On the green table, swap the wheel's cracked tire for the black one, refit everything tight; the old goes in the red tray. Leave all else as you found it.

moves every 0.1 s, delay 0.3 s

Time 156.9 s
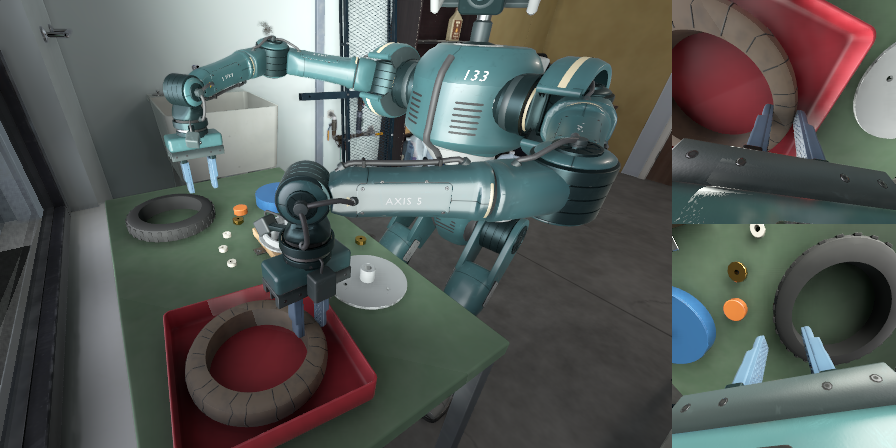C531 R425585429500600500418500443043e460519495 L494597336500600499582501558026e568537339

hold
hold
hold
L500492500
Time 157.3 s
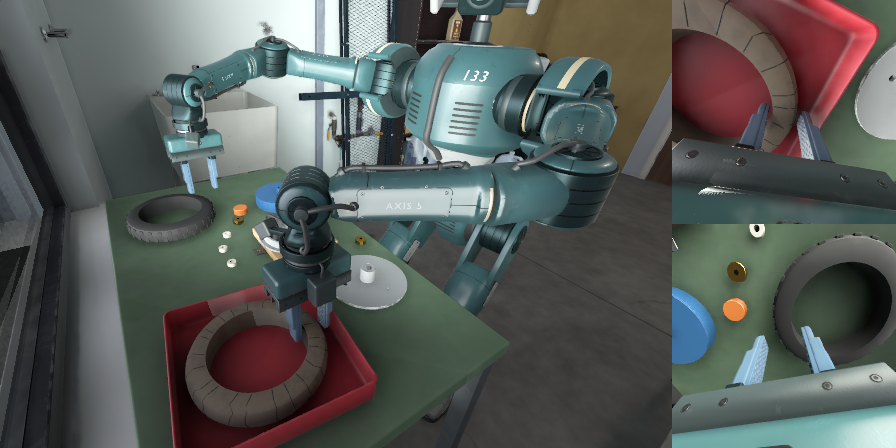C531 R425585429500600500418500443043e460519495 L494598336500600500582500557036e568537339

L500483500
L501470499
L506463497
L519465490
L532471482e531485483
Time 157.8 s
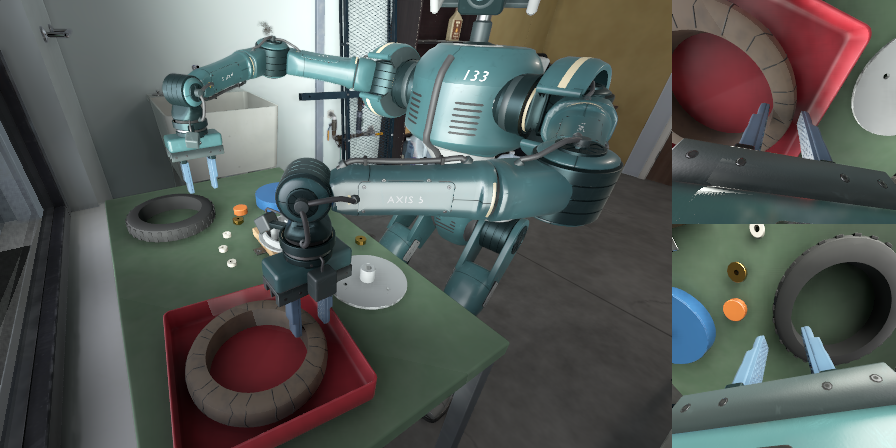C531 R425585429500600500418500443043e460519495 L494593336500600500582500557036e569534338

L542476476e542488480
L548476473e546489482
L550476472501500500500e547490485
L549476473
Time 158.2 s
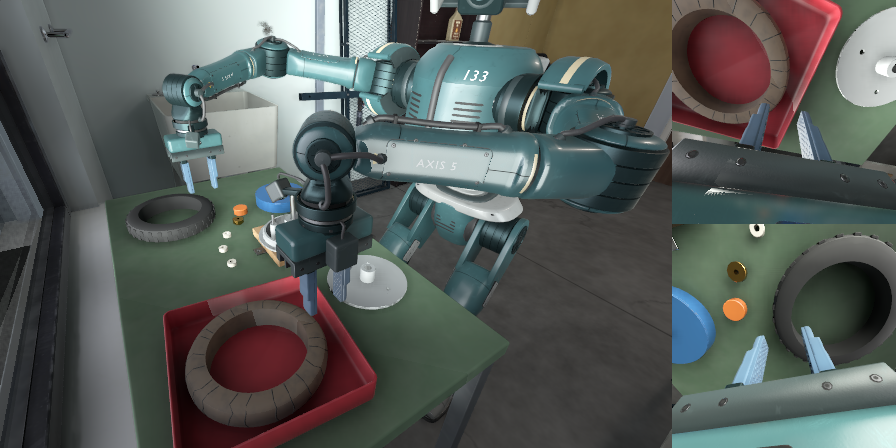C531 R425585429500600500418500443043e460519495 L504579331500600499582501557036e581528332

L546475474
L542479477
L531485483
L519491490
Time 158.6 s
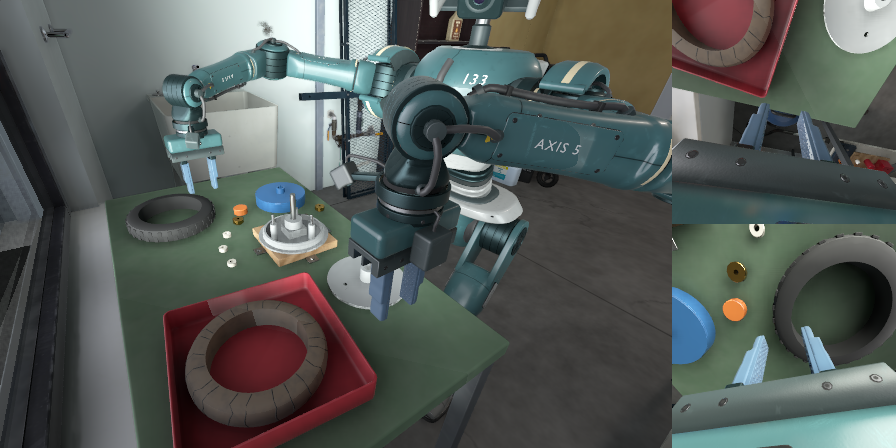C531 R425585429500600500418500443043e460520495 L525568319499600500582501557036e601525327

L508496495
hold
L500500500
hold
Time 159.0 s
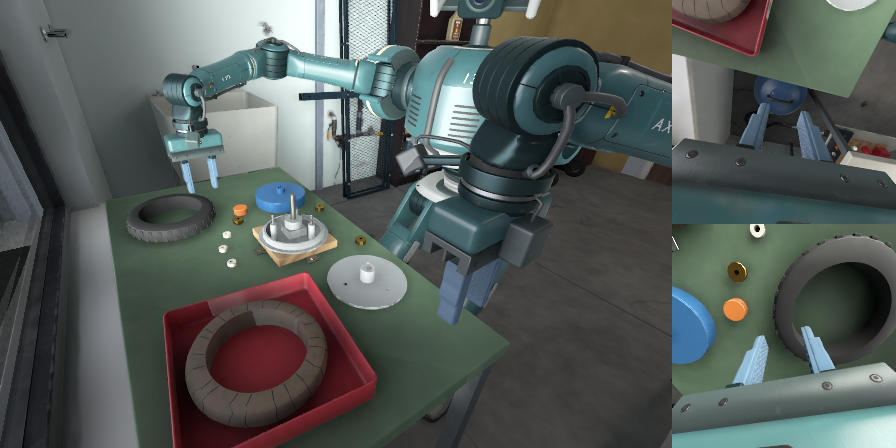C531 R425585429500600500418500443043e460520495 L537563313499600500582501557036e609524327

R501501500
R501507501
R500514502
R500521502
R500525501
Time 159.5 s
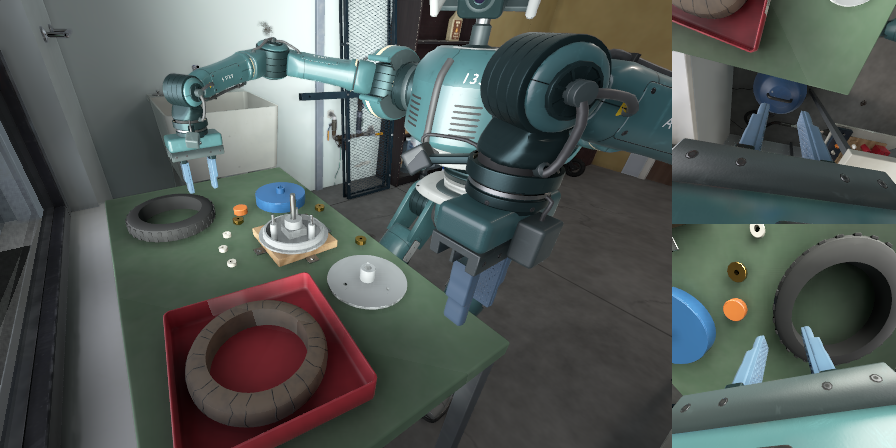C531 R425585429500600500418500443043e460521495 L537562313500600500582500557036e609524327

R500523500
R500518500
R500510500
hold
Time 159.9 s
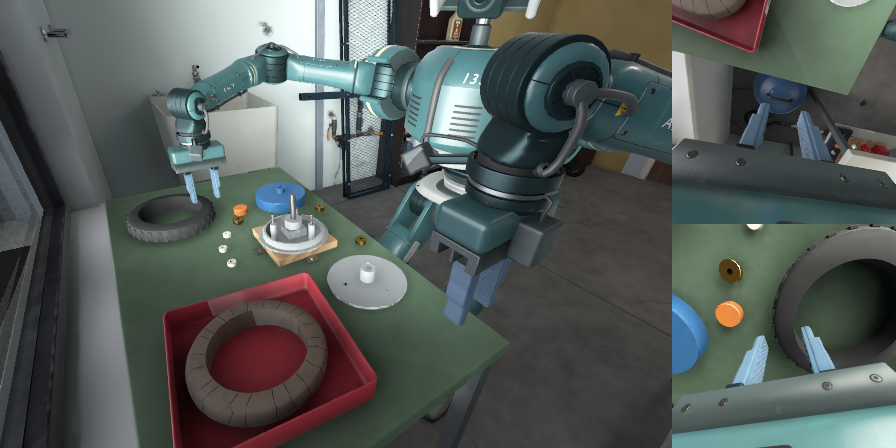C531 R425594430500600500418500443043e459525495 L537562313500600500582500557036e609524327

hold
R500500500500500500493
hold
hold
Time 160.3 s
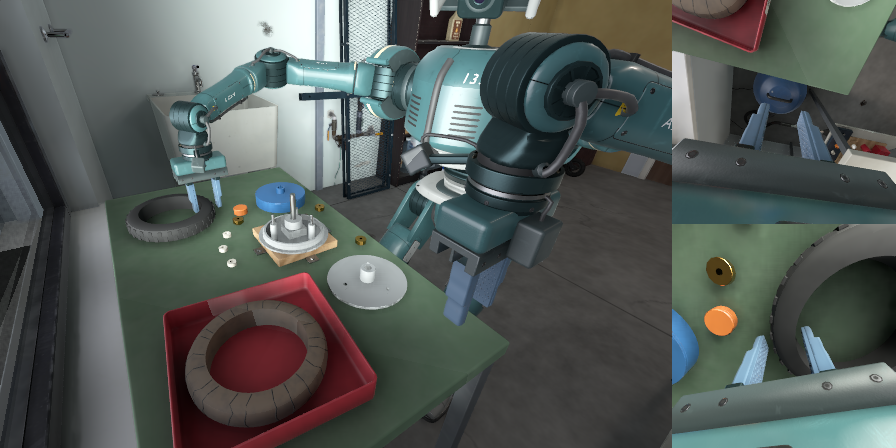C531 R425598430500600500418500443043e459526494 L537562313500600500582500557036e609524327

R500500500500500500493
hold
R500500500500500500493
hold
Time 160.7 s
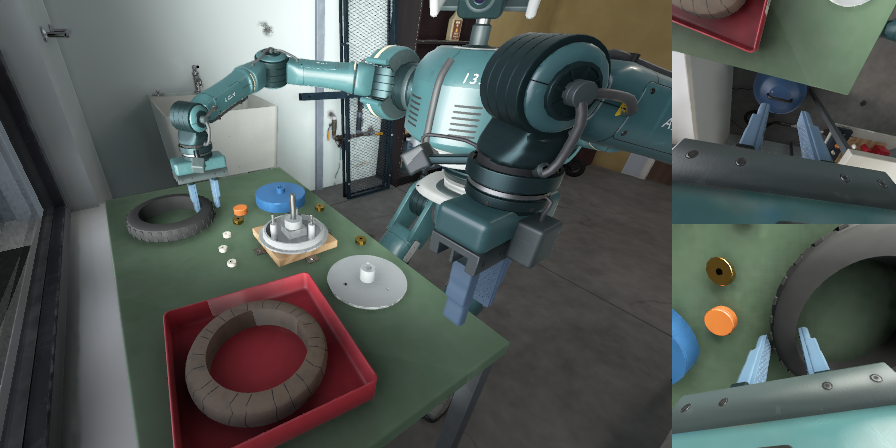C531 R425598430500600500418500443029e459526494 L537562313500600500582500557036e609524327

R500500500500500500493
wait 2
R500492500
R501483500
R508472498
R518467495
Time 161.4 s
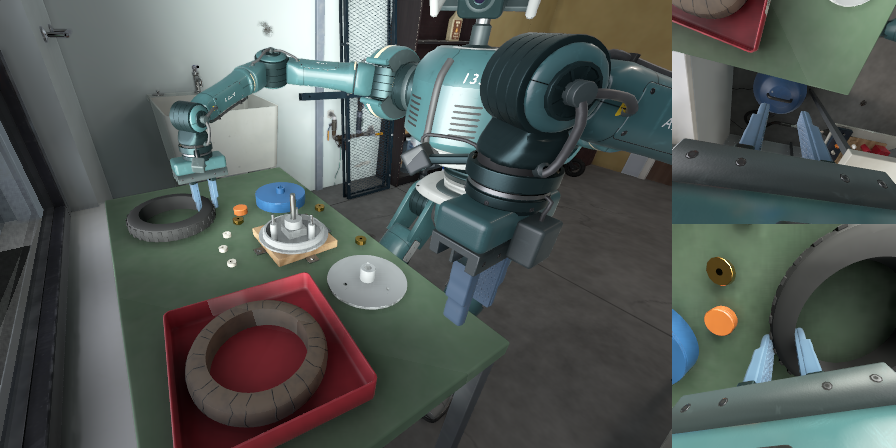C531 R425598430500600500418500443026e459525494 L537562313500600500582500557036e609524327

R533467491
R546470488e504481508
R552472487
R554472487
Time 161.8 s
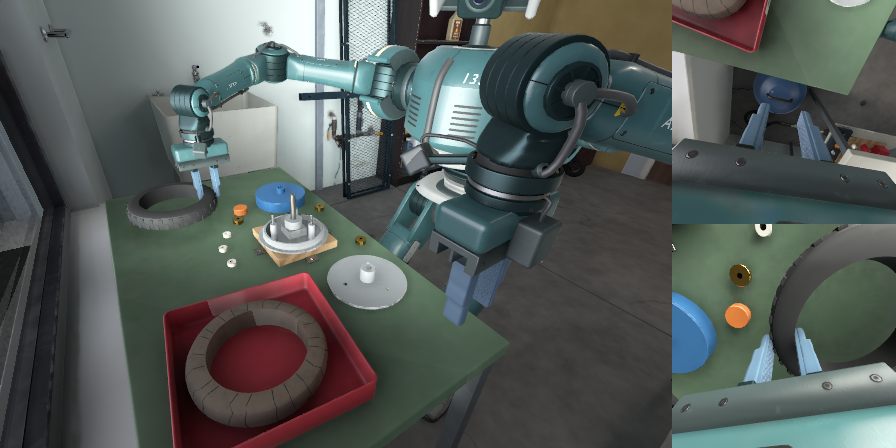C531 R431586429500600500418500443026e460520497 L537562313500600500582500557036e609524327

R554472486
R555472486
R555476486499500500500
R557481486e505482484
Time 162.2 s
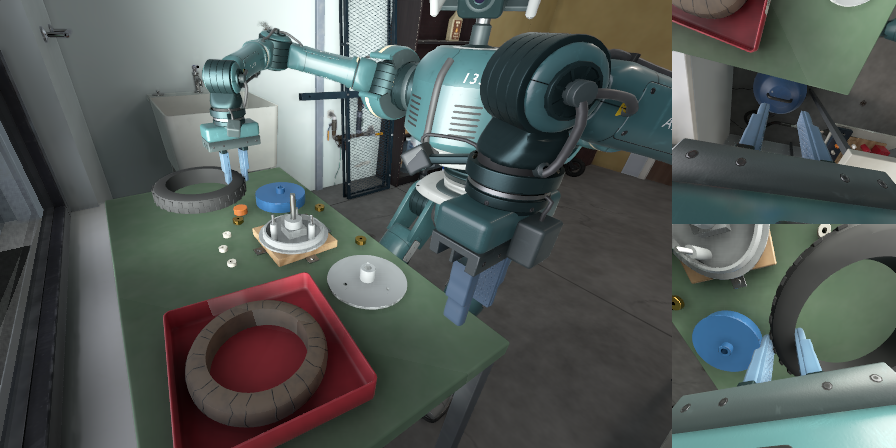C531 R453574424500600500418500443026e461513497 L537562313500600500582500557036e609524327

R558489486e506481478
R558497485
R550510487
R539522491
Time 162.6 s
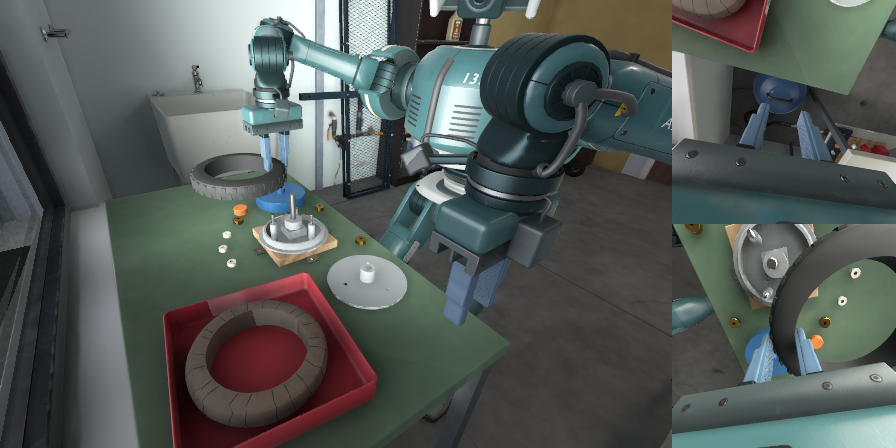C531 R477565418500600500418500443026e463505490 L537563313500600500582500557036e609524327

R522536495
R509544498
R501537499
R500524500
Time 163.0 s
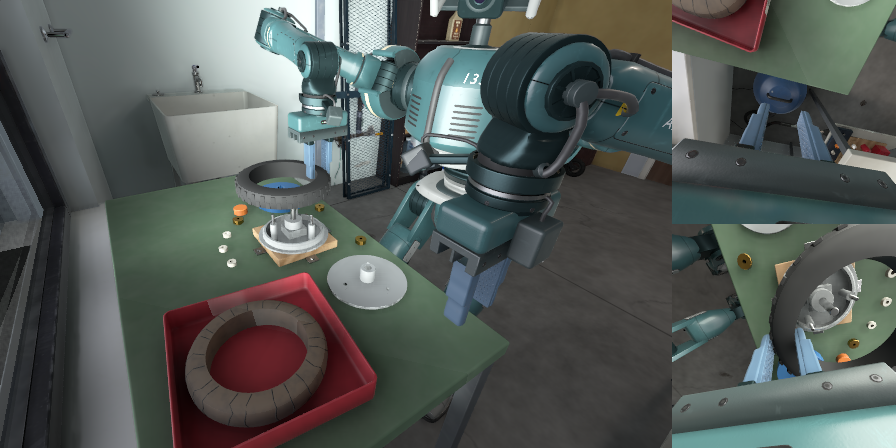C531 R497571414500600500418500443026e464506480 L537562313500600500582500557036e609524327

R500511500
hold
hold
R500504500500500501500
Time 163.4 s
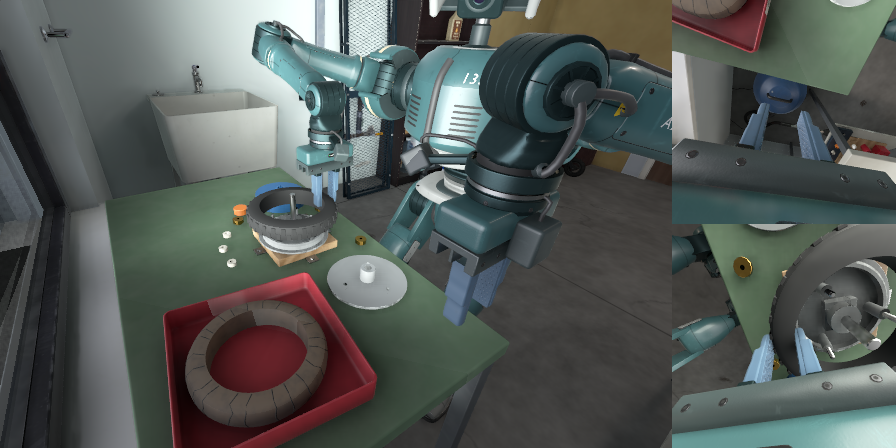C531 R498585414501600500418501443026e463512477 L537562313500600500582500557036e609524327

R500509500
R500511500e500502497
R500511500e500502497
R500509500500500500500e500503497
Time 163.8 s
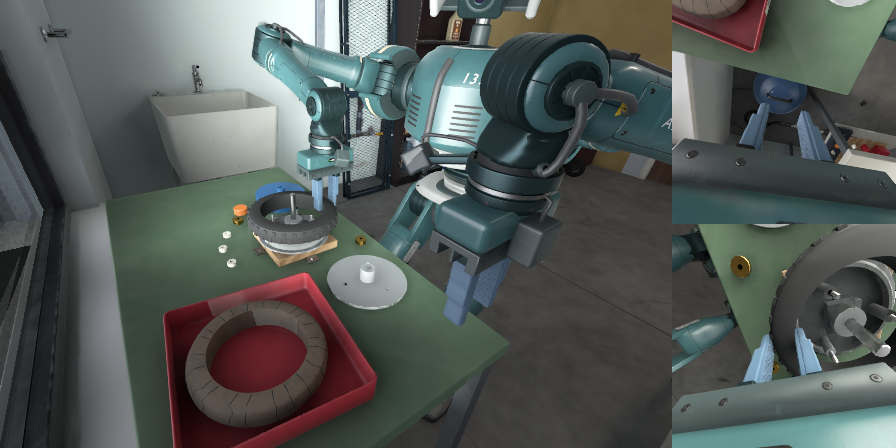C531 R498588414500600500418500443026e463513477 L537562313500600500582500557036e609524327

R500508500500500499500
R500510501501500498500
R501512501503500497500
R501513502504500496500
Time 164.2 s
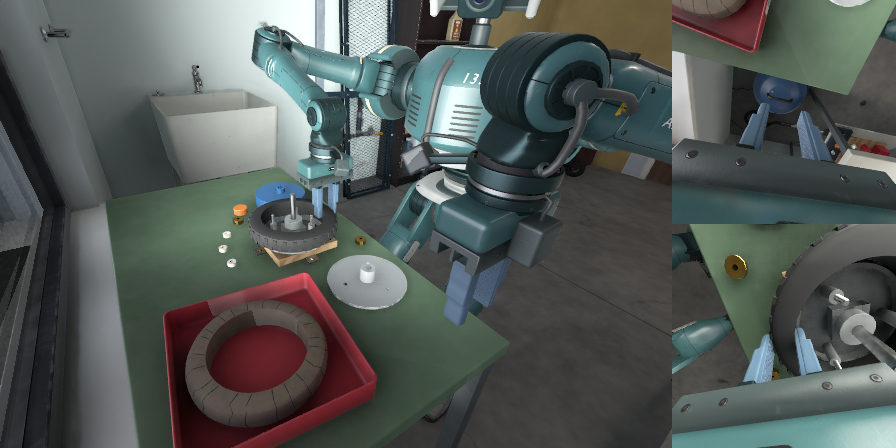C531 R498591413500600500418500443026e463514476 L537562313499600500582501557036e609524327

R502512502504500495500
R502512502
hold
hold
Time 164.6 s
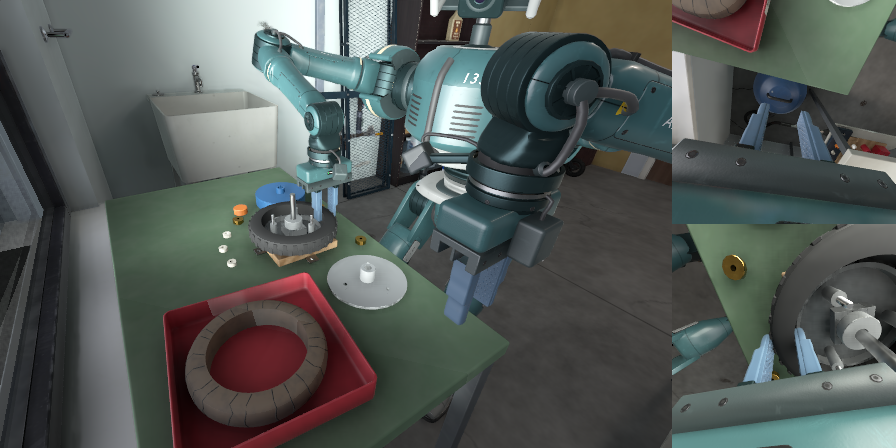C531 R498593413503600502418504443026e462515475 L537562313499600500582501557036e609524327

R501509502501499499500
R501507501500499501500
R500504501499500503500
R500502501499500503513
R500501501
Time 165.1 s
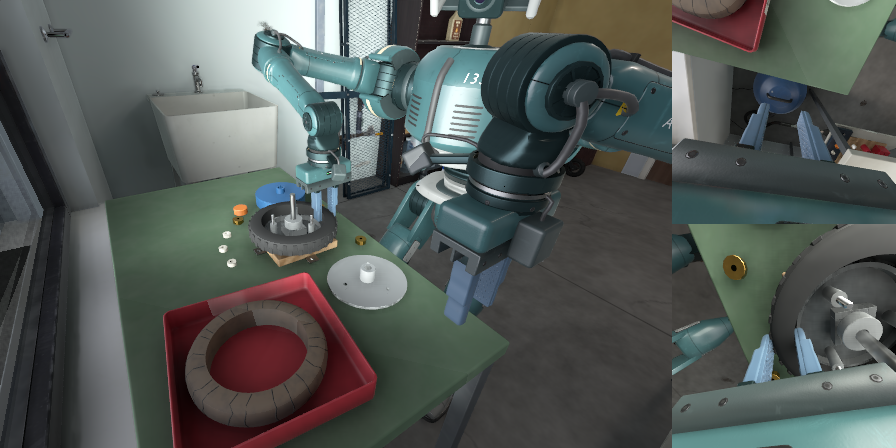C531 R498593413503600501418503443026e462515475 L537563313500600500582500557036e609524327

R500500500
hold
R500499500
R500494500
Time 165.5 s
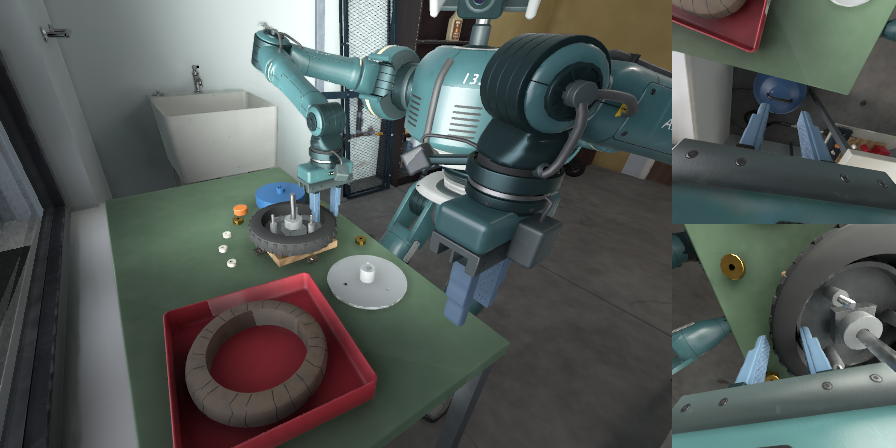C531 R498593413500600500418500443039e462515475 L537562313500600500582500557036e609524327

R500487500
R500474500
R500463500
R500458500e505479508
R500459500e506479507
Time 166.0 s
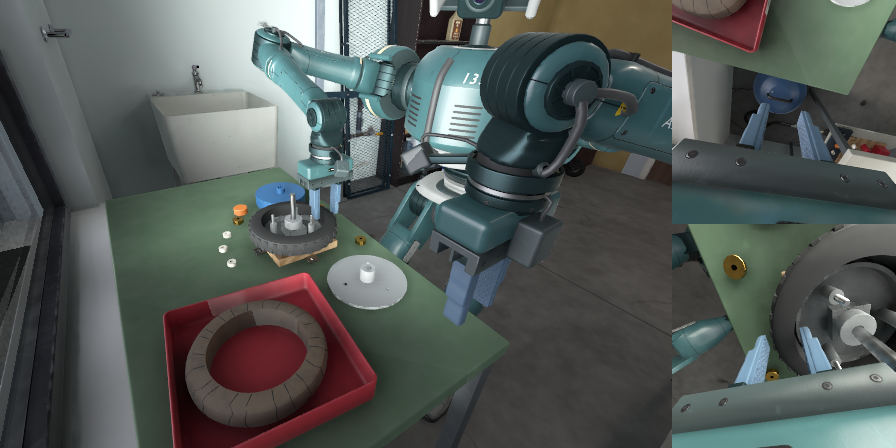C531 R498589413500600501418500443039e463512477 L537562313500600500582500557036e609524327

R500470500
R500482500500500500500
R500492500
hold
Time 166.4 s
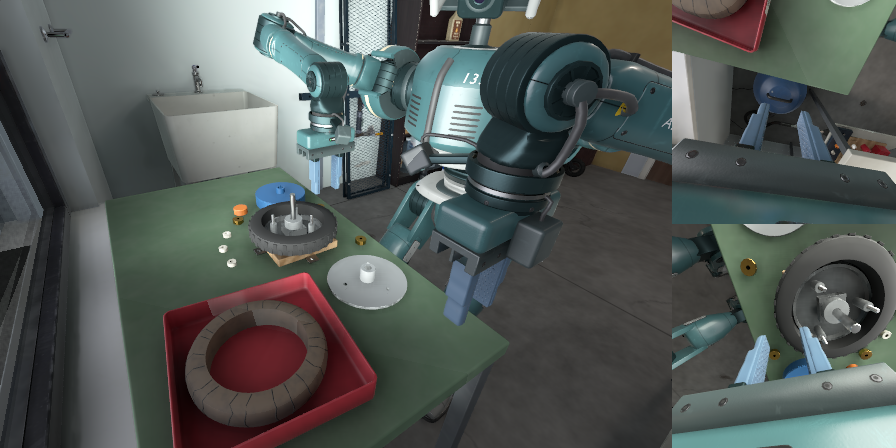C531 R498572413500600500418500443039e465504480 L537562313500600500582500557036e609524327

hold
hold
hold
R502503494
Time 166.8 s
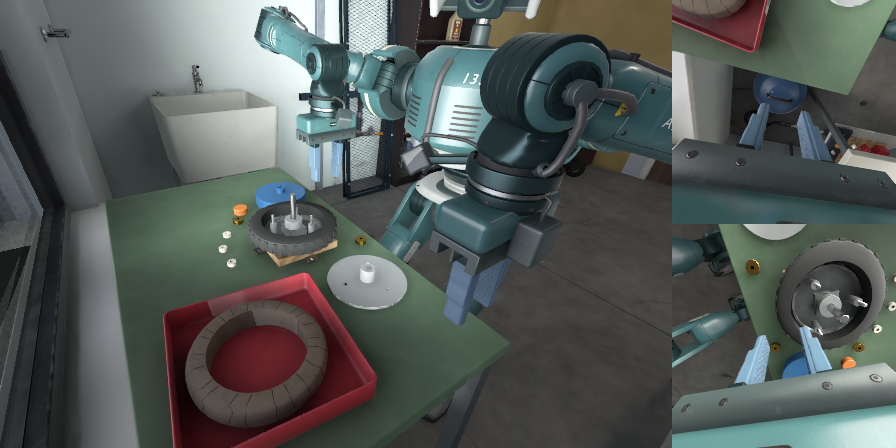C531 R498569414500600500418500443039e465503480 L537562313500600500582500557036e609524327

R506506486500501500500
R512511473500502500500
R517516463500503500500
R521519455500503500500
R523521452499503500500e519508449
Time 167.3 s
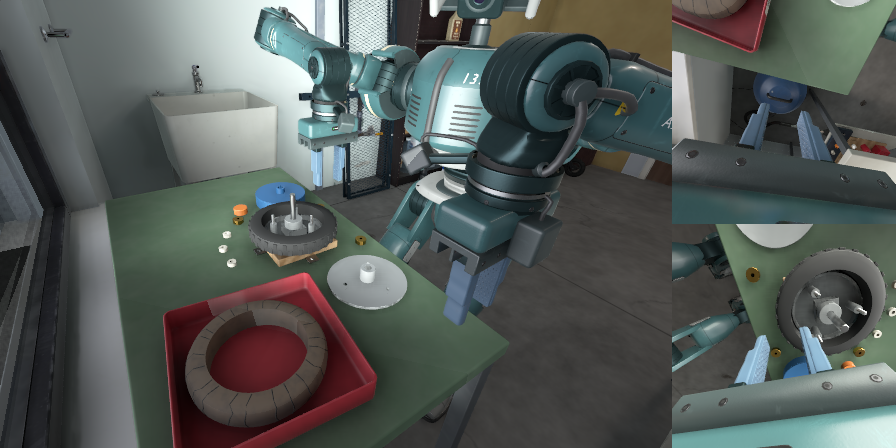C531 R501571408500600500417500444039e466504473 L537562313500600500582500557036e609524327

R523521451499504501500
R523520451499504501500
R522519454499503500500
R518517461499503500500
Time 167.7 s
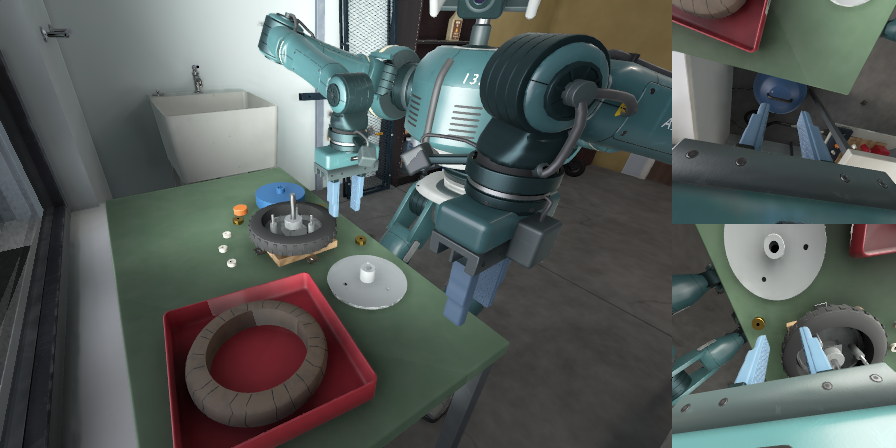C531 R510580388500600501414500449039e474508451 L537562313500600500582500557036e609524327

R512515474
R506512487
R501507496
R500502499
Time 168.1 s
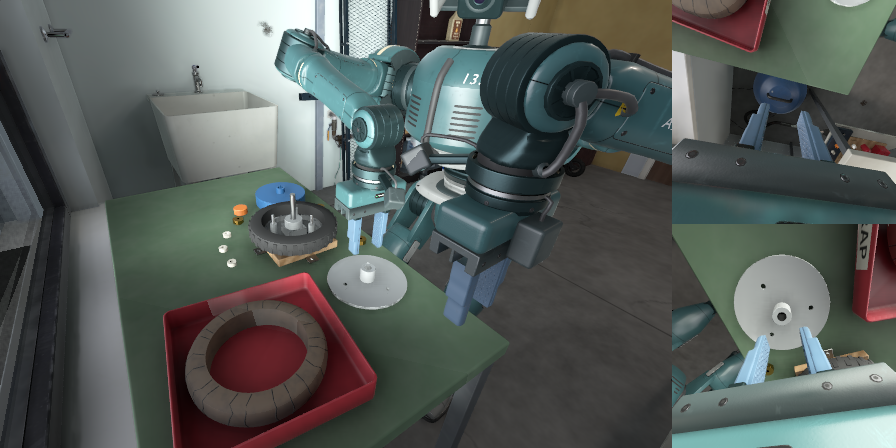C531 R519587372500600501412500452039e485515436 L537562313500600500582500557036e609524327

hold
R500500500
R500501500
R500505500
R500510500
R500515499
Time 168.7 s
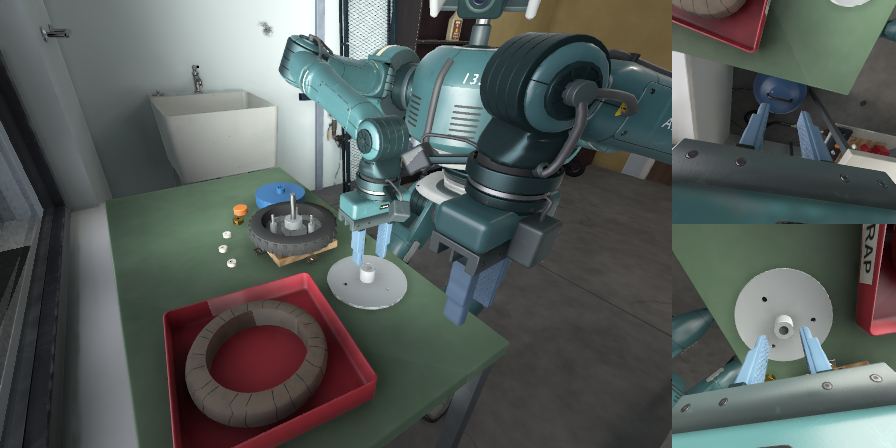C531 R519589370500600500412500452039e485516435 L537562313500600500582500557036e609524327

R500519499
R501518500
R500513500
R500506500
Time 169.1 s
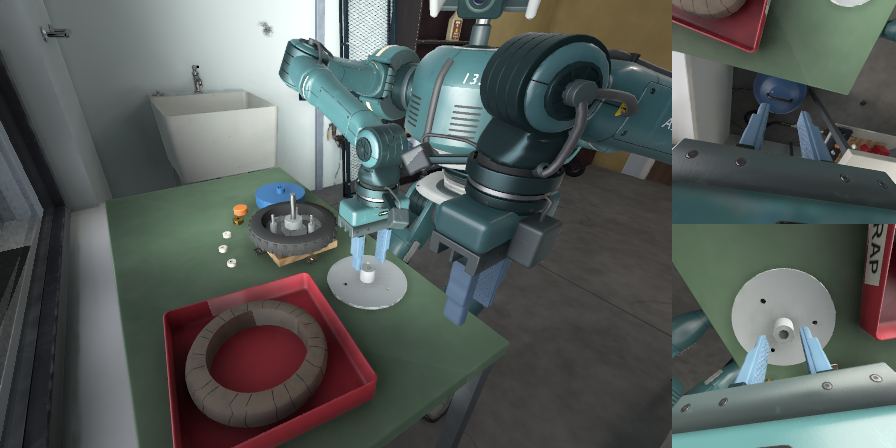C531 R519594370500600500412500452039e486520434 L537562313500600500582500557036e609524327

hold
hold
R500500500500500500493
hold
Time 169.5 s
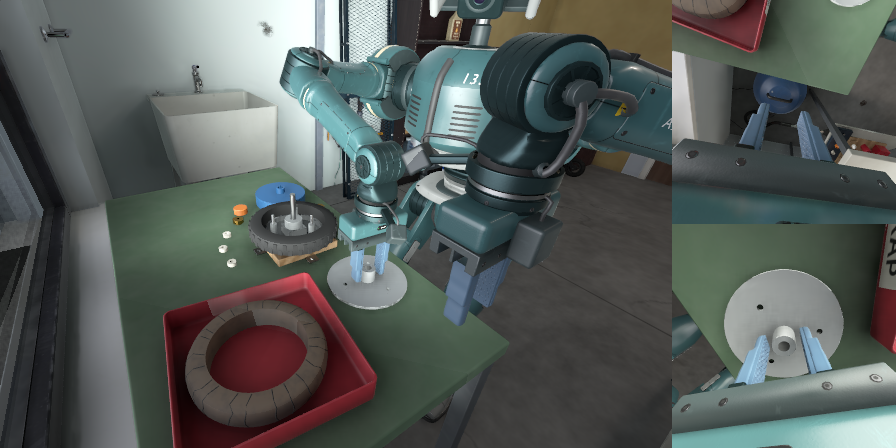C531 R519599370500600500412500452039e486521434 L537562313500600500582500557036e609524327

hold
R500500500500500500493
hold
R500500500500500500493
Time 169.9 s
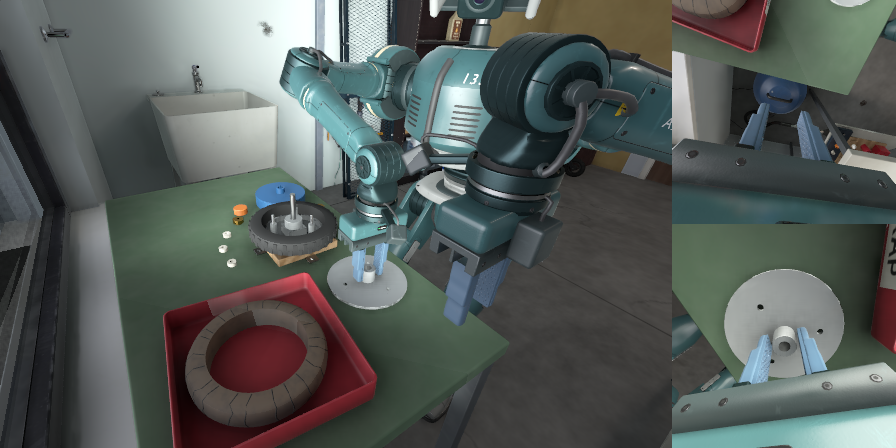C531 R519599370500600500412500452032e486521434 L537562313500600500582500557036e609524327

hold
R500500500500500500493
R500500500500500500504
hold
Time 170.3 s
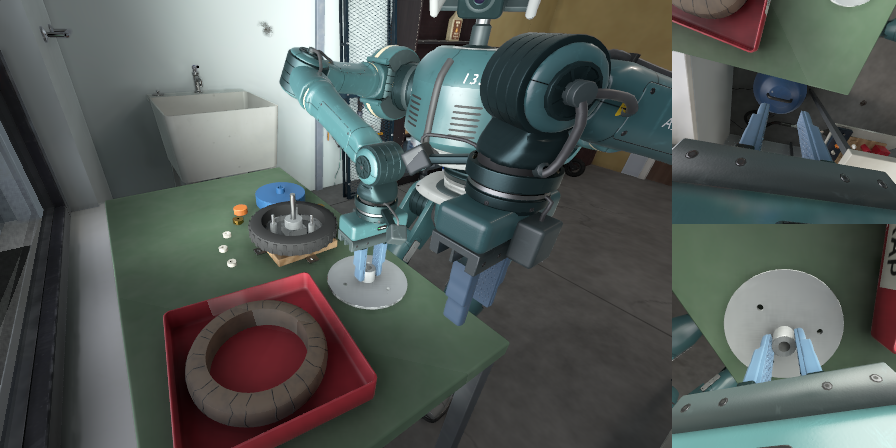C531 R519599370500600500412500452026e486521434 L537562313500600500582500557036e609524327

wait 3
R500492500
R499483501
R494469504
R488458510500499500500
R479455519501498500500
R470459527501497500500
